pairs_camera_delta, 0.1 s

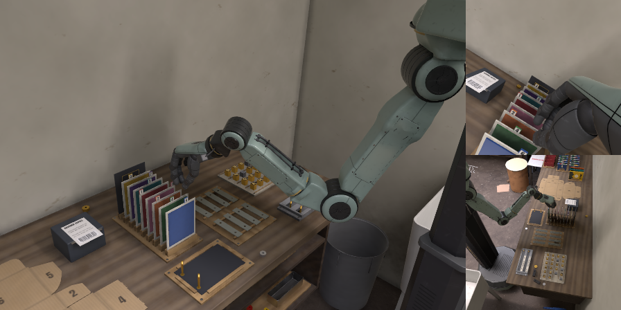R -150 78 1248, -25 83 49, -72 -50 48, 7, tips 19 43 149, 31 69 150, 8 69 150, -14 48 80. Base. Camera 899, 3 -88 -48

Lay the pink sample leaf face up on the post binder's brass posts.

position x=-46 y=-3 z=+14 rotation rx=+0.0 ry=-0.7 rz=+0.2 grip=+1 thumb thumb_x=+0 thumb_y=+0 thumb_z=+0 index index_x=+0 index_y=+0 index_z=+0 middle middle_x=+0 middle_y=+0 middle_z=+0 ring ring_x=+0 ring_y=+0 ring_z=+0
